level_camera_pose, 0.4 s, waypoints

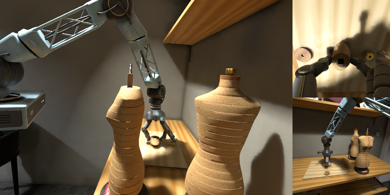R 80 394 880, 5 100 -1, 100 -6 -3, 51, tips 0 -38 176, 30 109 170, 0 36 177, -30 109 170. Camera 449, 1 17 98, 100 -7 0
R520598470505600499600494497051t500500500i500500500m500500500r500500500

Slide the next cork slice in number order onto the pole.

R519583468505600499600494497036t500515497m500477494
